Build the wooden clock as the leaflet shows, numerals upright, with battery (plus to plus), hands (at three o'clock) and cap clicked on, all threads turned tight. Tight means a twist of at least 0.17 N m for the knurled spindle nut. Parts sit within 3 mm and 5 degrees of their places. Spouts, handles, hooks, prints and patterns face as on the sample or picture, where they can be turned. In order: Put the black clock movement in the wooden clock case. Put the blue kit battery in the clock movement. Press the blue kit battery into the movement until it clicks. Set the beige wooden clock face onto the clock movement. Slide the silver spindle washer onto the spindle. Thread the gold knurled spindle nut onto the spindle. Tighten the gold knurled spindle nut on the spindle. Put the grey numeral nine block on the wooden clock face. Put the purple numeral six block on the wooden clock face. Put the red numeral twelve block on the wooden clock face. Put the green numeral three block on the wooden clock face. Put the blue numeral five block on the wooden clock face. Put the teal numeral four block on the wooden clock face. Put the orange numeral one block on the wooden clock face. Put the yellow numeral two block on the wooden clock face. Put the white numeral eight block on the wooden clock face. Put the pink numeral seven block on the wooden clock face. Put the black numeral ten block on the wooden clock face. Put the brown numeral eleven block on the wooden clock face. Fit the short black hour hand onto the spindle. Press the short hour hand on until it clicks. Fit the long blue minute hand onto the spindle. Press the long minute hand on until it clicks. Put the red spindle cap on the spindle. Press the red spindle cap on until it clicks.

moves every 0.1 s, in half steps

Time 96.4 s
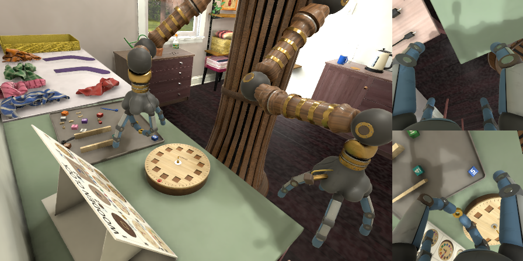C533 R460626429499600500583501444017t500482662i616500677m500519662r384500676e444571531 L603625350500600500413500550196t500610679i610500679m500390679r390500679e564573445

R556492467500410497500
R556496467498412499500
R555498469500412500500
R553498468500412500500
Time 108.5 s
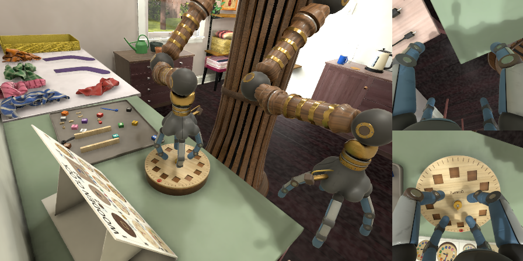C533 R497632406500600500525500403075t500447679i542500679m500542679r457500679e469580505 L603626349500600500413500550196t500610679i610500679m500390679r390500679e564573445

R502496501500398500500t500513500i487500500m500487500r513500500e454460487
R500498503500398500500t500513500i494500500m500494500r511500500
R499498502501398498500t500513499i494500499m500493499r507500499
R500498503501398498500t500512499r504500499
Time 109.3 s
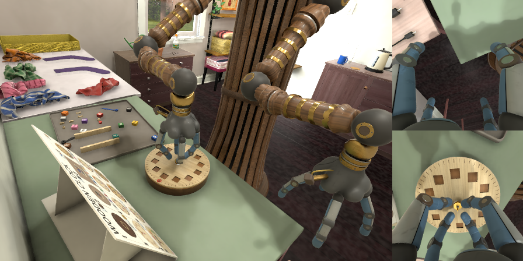C533 R497632406500600500596500527037t500469678i526500678m500526678r474500678e451562500 L603626349500600500413500550196t500610679i610500679m500390679r390500679e564573445

R502498501500400500500t500500501i503500501m500503501r497500501
R500500503500402500500t500501500i500500501m501500500r499500500
R500500503500402500500t500496503i508500504m500509504r491500504
R500500503498402499500t500500501
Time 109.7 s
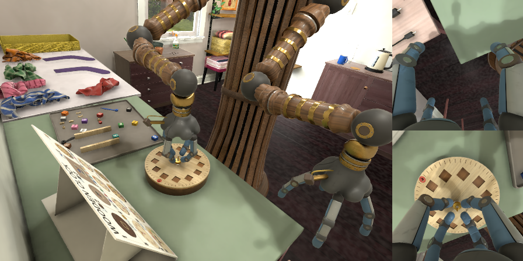C533 R497632406499600500550500587033t500472678i525500678m500524677r475500677e446552496 L603626349500600500413500550196t500610679i610500679m500390679r390500679e564573445

R502502501500416497500
R500502503500432500500i502500501e491470485
R500500503500456500500
R500498500500478500500
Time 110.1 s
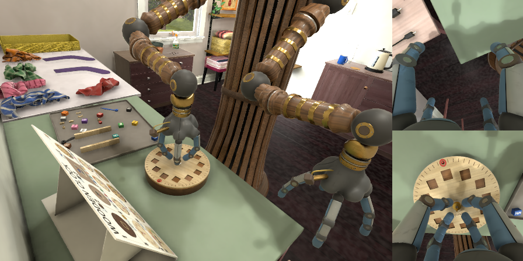C533 R497633406500600500499500600036t500472679i528500679m500528679r472500679e444546494 L603626349500600500413500550196t500610679i610500679m500390679r390500679e564573445

hold
hold
hold
R500502503
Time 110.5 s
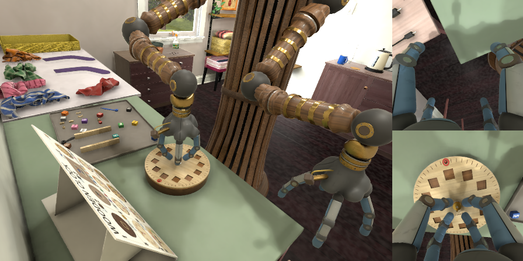C533 R497633406500600500496500600036t500472679i528500679m500528679r472500679e444546494 L603626349500600500413500550196t500610679i610500679m500390679r390500679e564573445

R500506503
R502510501
R502512501
R502512501
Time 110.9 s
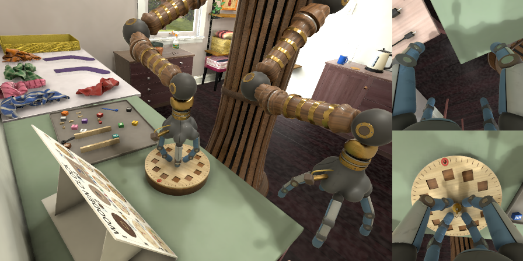C533 R497636406500600500496499600036t500472679i528500679m500528679r472500679e444547494 L603626349500600500413500550196t500610679i610500679m500390679r390500679e564573445

R502508501
hold
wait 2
R500500503t500505500i495500500m500496500r504500500
R500502503498506499500
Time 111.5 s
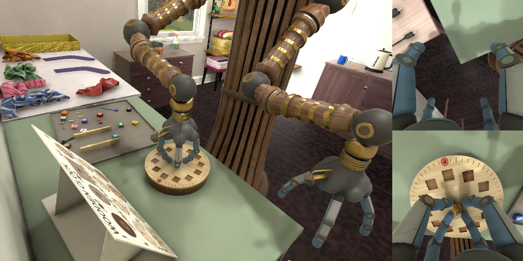C533 R497637406500600500496500600035t500473679i527500679m500527679r473500679e445547494 L603626349500600500413500550196t500610679i610500679m500390679r390500679e564573445

R502502501498528499500t500505500i494500500m500495500r505500500
R503500502500554500500t500505500i494500500m500495500r505500500
R502500504500576500500t500505500i495500500m500495500r505500500
R500500503500592500500t500505500i495500500m500495500r505500500e517536511
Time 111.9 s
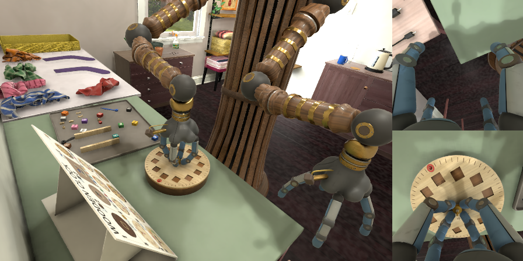C533 R497637406500600500533500594022t500480679i520499679m500521679r479500679e446552497 L603626349500600500413500550196t500610679i610500679m500390679r390500679e564573445

R502500501500598500500t500501500i495501500m500495500r505500500
R502500501500600500500t500501499i498501499m500498499r502499499
R500502503500602500500t500505497i493501496m500493496r507499496
R500502503502604501500t500509496i488501493m500488493r512499493
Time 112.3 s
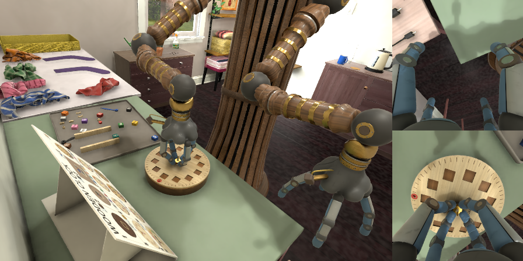C533 R497637406500600500590500544019t500481679i518499679m500520679r480501679e451562500 L603626350500600500413500550196t500610679i610500679m500390679r390500679e564573445

R502500501502604501500t500511494i485501491m500485491r515499491e532538507
R502500501500604500500t500509495
R502500501499604502500t500509495m499486492r514498492
R502498501500604503500i486501492
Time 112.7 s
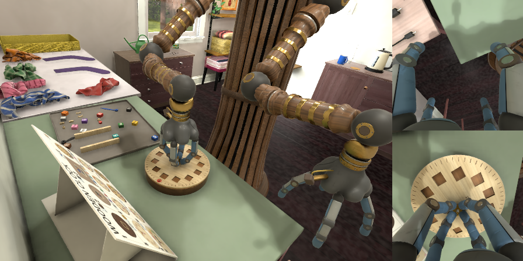C533 R497637406500600500594500465016t500483678i517499678m500519678r481501678e459572503 L603626349500600500413500550196t500610679i610500679m500390679r390500679e564573445

R502498501500602500500e539534505
R500498500500602500500
R500498500500604500500
R500498503499604502500e540530504
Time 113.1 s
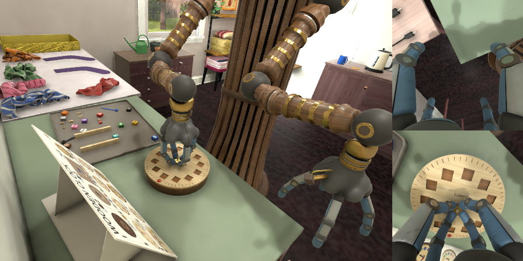C533 R497637406501600500540500408016t500482678i518499678m500519678r481501678e468580506 L603626349500600500413500550196t500610679i610500679m500390679r390500679e564573445

R500498503500604503500
R502498501500604500500
R499498502500604500500
R500498503499602502500e537518498
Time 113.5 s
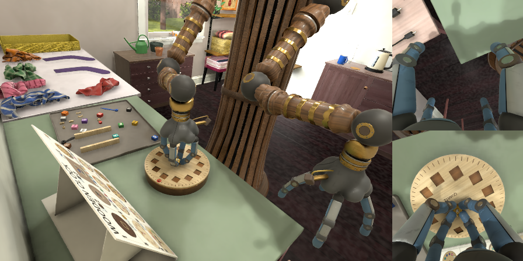C533 R497637406501600500461501408016t500482678i518499678m500519678r481501678e478586507 L603626349500600500413500550196t500610679i610500679m500390679r390500679e564573445

R500498503500602503500
R500498503500604500500
R500498503500604500500
R500498503500604503500e529510495
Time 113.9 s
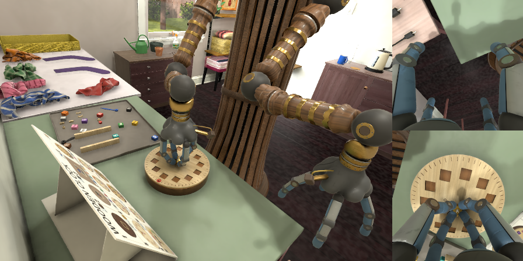C533 R497637406501600500407501464016t500482678i518499678m501519678r481501678e487590507 L603626349500600500413500550196t500610679i610500679m500390679r390500679e564573445

R500498503500604503500
R499498502499604502500
R500498503500602500500
R500498503500598500500e519502495
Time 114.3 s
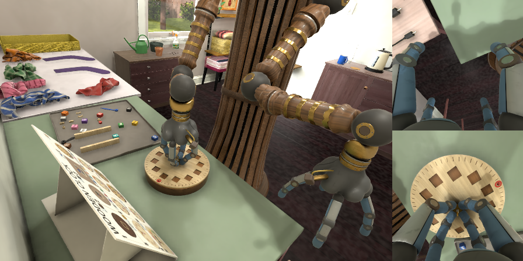C533 R497637406501600500409501542016t500482678i517499678m500519678r481501678e494593507 L603626349500600500413500550196t500610679i610500679m500390679r390500679e564573445

R500498503500598503500
R499498502500598503500
R500498503500588500500
R500498503500574500500
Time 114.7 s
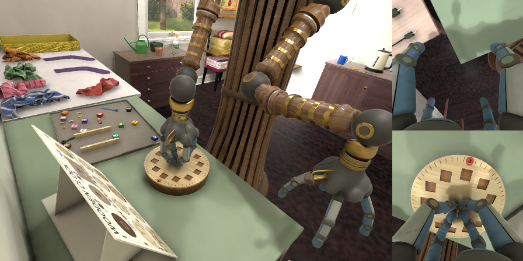C533 R497637406501600500461500592016t500482678i517499678m500519678r481501678e499594507 L603626349500600500413500550196t500610679i610500679m500390679r390500679e564573445

R500498503502548501500
R500498503500520500500
hold
hold
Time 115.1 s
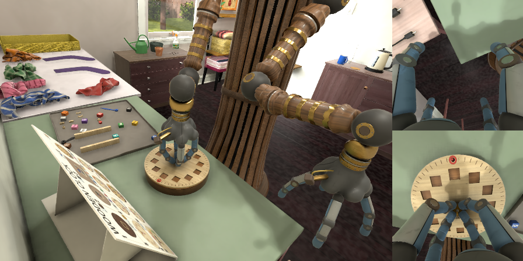C533 R497637406501600500482500598016t500482678i517499678m500519678r481501678e501595507 L603626349500600500413500550196t500610679i610500679m500390679r390500679e564573445

R500496503502498501500t500506497i490502495m499490495r510498495
R500496503502494501500t500502499i497500499m500497499r503499499
R500496500500472500500t500499500i501500500m500501500r499500500e484494495
R502496501500446500500t500499500m500501500r499500500
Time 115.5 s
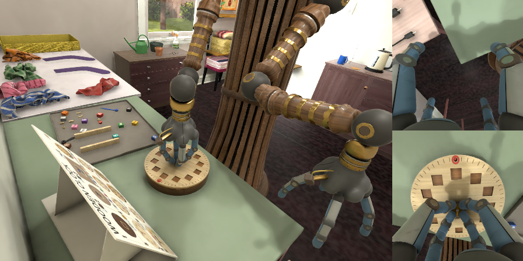C533 R497637406500600500473500596019t500481679i518500679m500520679r480500679e500594507 L603626349500600500413500550196t500610679i610500679m500390679r390500679e564573445

R500496503500424500500t500498499i502499499m500502499r498501499
R500496503500408500500t500498499i502499499m500502499r498501499
R500498503498402499500t500495500i505500500m500505500r495500500e470490497
R499498502498400499500t500495500i506500500
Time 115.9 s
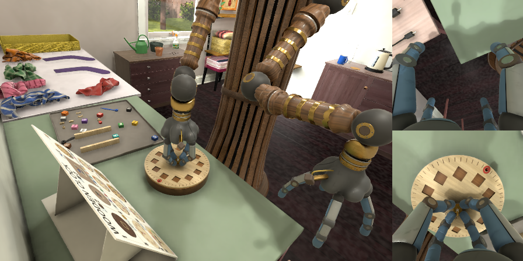C533 R497637406500600500419500558025t500478678i521499678m500522678r477501678e495593507 L603626349500600500413500550196t500610679i610500679m500390679r390500679e564573445

R499498502500400500500i504501501r497499501
R500500503501398498500t500499500
R500498503501396498500e461484495
R499498502500396500500
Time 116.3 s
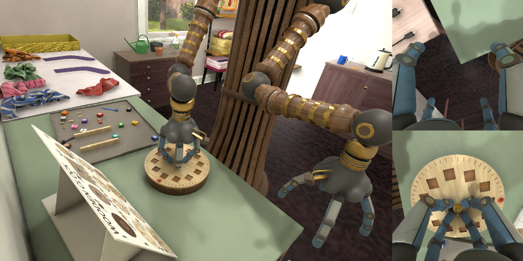C533 R497637406500600500402500483031t500474678i526500679m500525679r474500679e488591507 L603626349500600500413500550196t500610679i610500679m500390679r390500679e564573445

R499498502500398500500
R500498503501398498500e461480495
R502498501501396498500
R499498502498396499500
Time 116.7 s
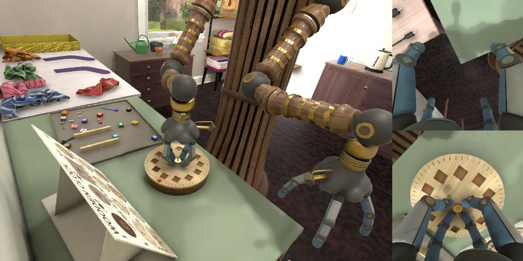C533 R497637406499600500444500417031t500475678i526500679m500525679r474500679e480587507 L603626349500600500413500550196t500610679i610500679m500390679r390500679e564573445

R500498503498398499500e455474493
R500498503501398498500
R499498502501396498500
R502498501500396500500
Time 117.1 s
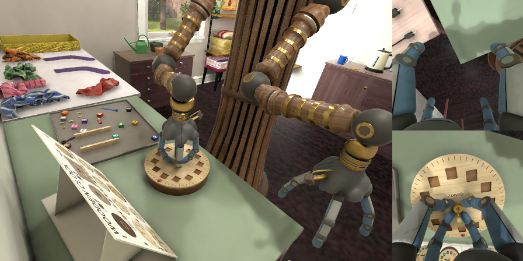C533 R497637406500600500522500402031t500475678i525500679m500525679r474500679e471582506 L603626349500600500413500550196t500610679i610500679m500390679r390500679e564573445

R500498503500398500500e454462487
R502498501500398500500
R499496502501396498500
R500496503501396498500
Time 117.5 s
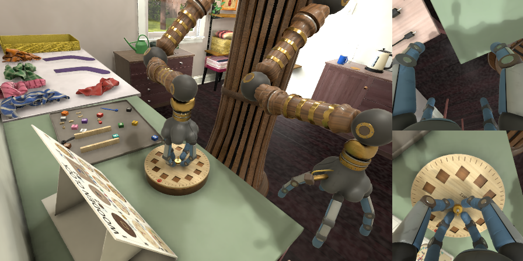C533 R497637406499600500585501448031t500475678i525500679m500525679r474500679e461573504 L603626349500600500413500550196t500610679i610500679m500390679r390500679e564573445

R499498502498396499500e461454485
R502498501498396499500
R502498501501398498500
R502498501501398498500
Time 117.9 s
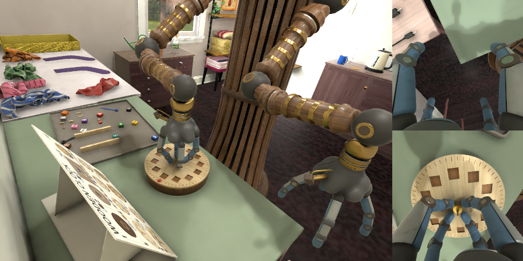C533 R497637406500600500597500526031t500475678i525500679m500525679r474500679e453564500 L603626350500600500413500550196t500610679i610500679m500390679r390500679e564573445

R499496502500398500500
R499498502498400499500e474454482
R502498501498402499500
R500498503500402500500
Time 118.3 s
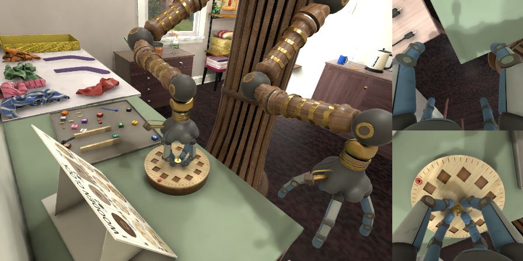C533 R497637406500600500550500586031t500475678i525500679m500525679r474500679e447554497 L603626349500600500413500550196t500610679i610500679m500390679r390500679e564573445

R502498501500412500500
R502498501501428498500
R500498503501452498500
R499498502498480499500
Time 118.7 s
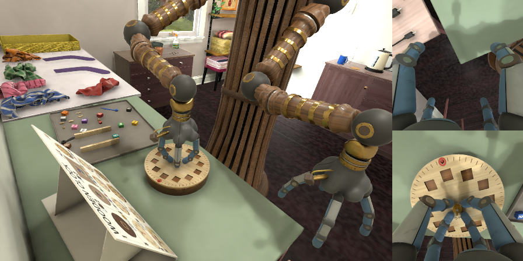C533 R497637406500600501497499600031t500475678i525500679m500525679r474500679e445548494 L603626349500600500413500550196t500610679i610500679m500390679r390500679e564573445

hold
hold
Ri499500500r501500500
R502500501500502500500t500504501i495500500m500496501r505500500
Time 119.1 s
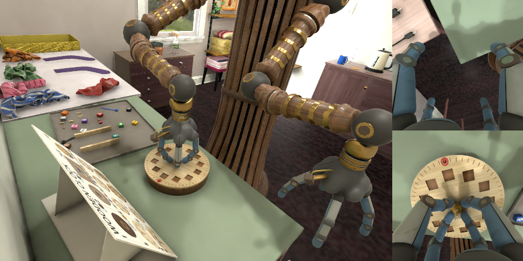C533 R497637406500600500496500600031t500475678i525500679m500525679r475500679e444548495 L603626349500600500413500550196t500610679i610500679m500390679r390500679e564573445

R502502501500506500500
R503502502500528500500t500505500i495500500m500495500r506500500
R502502501500554500500t500506500i494500500m500494500r506500500
R500502503500578500500t500501500i494500500m500494500r501500500e515530507
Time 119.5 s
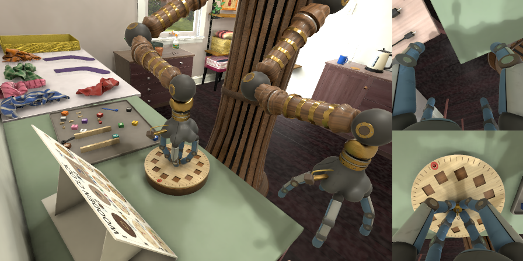C533 R497637406501600500525500597020t500480680i519499680m500520680r480501680e446551496 L603626350500600500413500550196t500610679i610500679m500390679r390500679e564573445

R500502503500594500500t500501499i498500499m500498499r502499499
R502504501500600500500t500505497i494502496m499494496r508498496
R502504501502600501500t500509496i489502493m499489493r514499493
R502502501502602501500t500510494i485502491m499485491r516499491e527538508
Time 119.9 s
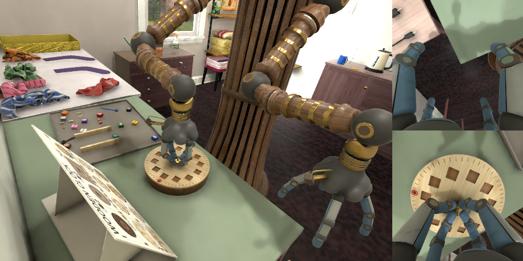C533 R497637406501600500585499553017t500482678i518499678m501519679r481502679e450559499 L603626350500600500413500550196t500610679i610500679m500390679r390500679e564573445

R502502501499604502500t500509495i485501492
R500500503499604502500r515498492
R500500503502604501500i486502493
R502500501502606501500i486502492
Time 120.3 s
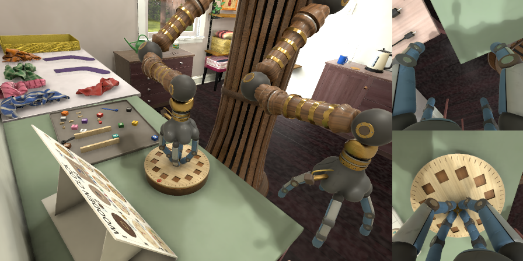C533 R497637406500600500597500476016t500482678i518498678m502518678r482502678e457569502 L603625349500600500413500550196t500610679i610500679m500390679r390500679e564573445

R502500501500604500500e538536507
R500500503500604500500
R500500503502604501500
R502500501502604501500
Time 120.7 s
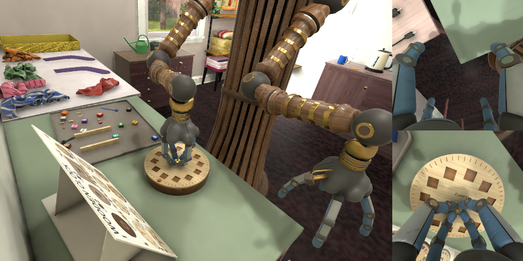C533 R497637406500600500549500413016t500482678i518498678m502518678r482502678e466578505 L603626349500600500413500550196t500610679i610500679m500390679r390500679e564573445

R500500500499604502500e540530504
R500500503499604502500i486503492m498486493r514496493
R500500503500602500500
R500500503500602500500
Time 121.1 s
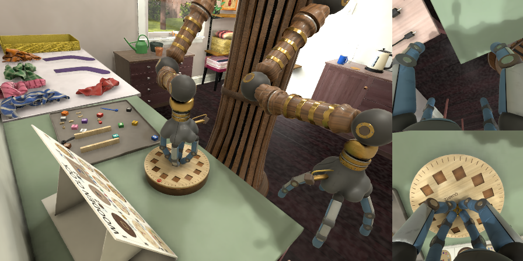C533 R497637406501600500471500404016t500482678i518499678m502518678r482502678e476585507 L603626349500600500413500550196t500610679i610500679m500390679r390500679e564573445

R500500503502604501500e537518498
R502500501502604501500
R499500502499604502500
R500500503499604502500e534514499
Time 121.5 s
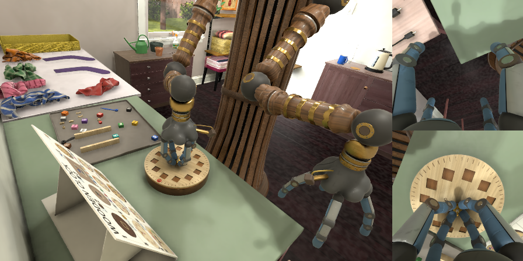C533 R497637406500600500411500455016t500482678i518498678m502518678r482502679e485590507 L603626349500600500413500550196t500610679i610500679m500390679r390500679e564573445

R500500503500604500500
R500500503500604500500
R500500503499602502500
R502500501499600502500e525506497
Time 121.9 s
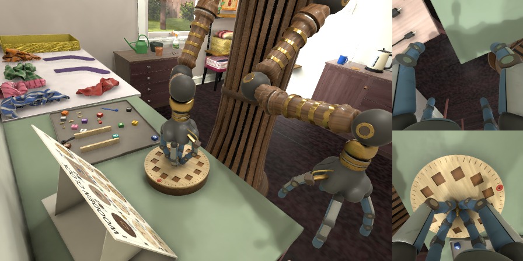C533 R497637406500600500406500533016t500482678i518498678m502518678r482502679e492593507 L603626349500600500413500550196t500610679i610500679m500390679r390500679e564573445

R502500501500600500500
R502500501500600500500
R500500503499598502500
R500500503499588502500t501509495i486504493m498487493e515502497
